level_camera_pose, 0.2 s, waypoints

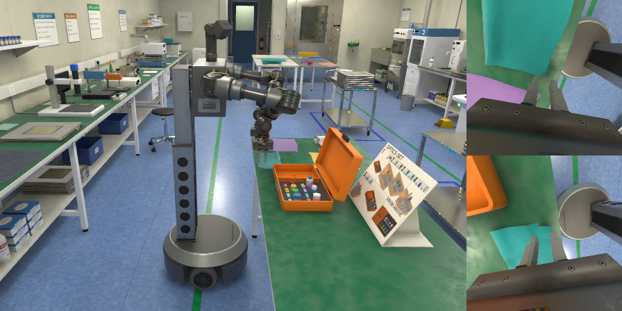R 170 744 1846, 0 100 0, -100 0 -1, 24. L 168 743 2070, 0 100 0, -100 0 0, 22. Base. Camera 784, 0 36 93, 100 -1 0
R543686711500600500400500499024 L542686767500600500400500500022 B500500500

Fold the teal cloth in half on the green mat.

R545680711500600500401500490029 L544680770500600500400500500025
